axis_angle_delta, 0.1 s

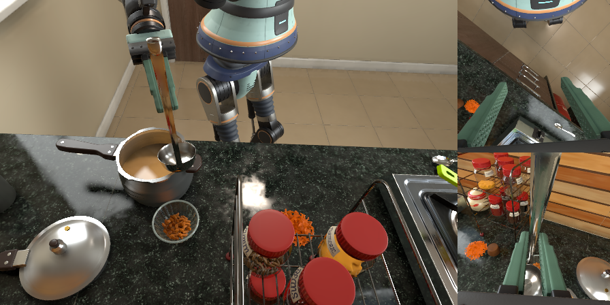R 322 -580 1166, 82 -38 -43, -43 -90 -2, 14. L 282 -41 1258, 0 0 -100, 0 100 0, 80. Camera 660 -771 1480, -44 47 -76, 70 72 4

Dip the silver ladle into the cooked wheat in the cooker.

right position: -2.7 -3.2 -0.1; rotation: 0.06 0.23 -0.97 4.6; gripper: 0.0
left position: 0.0 0.0 0.0; rotation: -0.43 -0.89 0.14 0.1
